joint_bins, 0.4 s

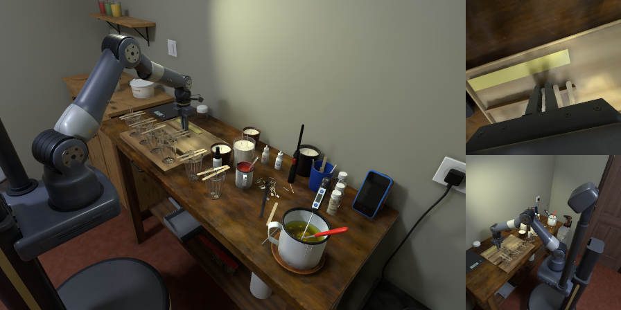R joints -15 54 62 0 64 16, 606 147 28, 0 0 -100, -2 -100 0, 9. Torso joints 532. Base. Camera -57 -816 618, 61 58 -54, 71 -70 4

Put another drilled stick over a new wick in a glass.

128 112 120 128 152 128 14 128 128 128 128
